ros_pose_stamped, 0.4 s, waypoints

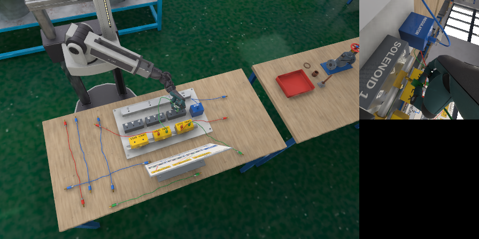R 523 447 913, 81 -42 -41, 45 89 -3, 0, tips 18 36 104, 19 59 105, 7 32 72, -8 29 65, -17 31 57. Base. Camera 1155 91 2276, -38 23 -90, 35 93 9
pose: {position: {x: 0.5229, y: 0.4466, z: 0.9133}, orientation: {x: 0.187, y: 0.819, z: -0.139, w: 0.524}}
gripper: {position: 0.0000}
thumb: {thumb_x: 0.0180, thumb_y: 0.0361, thumb_z: 0.1036}
index: {index_x: 0.0193, index_y: 0.0595, index_z: 0.1046}
middle: {middle_x: 0.0070, middle_y: 0.0323, middle_z: 0.0717}
ring: {ring_x: -0.0081, ring_y: 0.0293, ring_z: 0.0649}
little: {little_x: -0.0172, little_y: 0.0309, little_z: 0.0575}
base: {forward: 0.0000, left: 0.0000, turn_left: 0.000}

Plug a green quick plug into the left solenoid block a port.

pose: {position: {x: 0.5251, y: 0.4427, z: 0.8985}, orientation: {x: 0.192, y: 0.825, z: -0.130, w: 0.515}}
thumb: {thumb_x: 0.0180, thumb_y: 0.0383, thumb_z: 0.1009}
index: {index_x: 0.0198, index_y: 0.0557, index_z: 0.1029}
middle: {middle_x: 0.0070, middle_y: 0.0323, middle_z: 0.0714}
ring: {ring_x: -0.0086, ring_y: 0.0292, ring_z: 0.0636}
little: {little_x: -0.0163, little_y: 0.0309, little_z: 0.0584}
base: {forward: -0.0001, left: 0.0000, turn_left: 0.000}
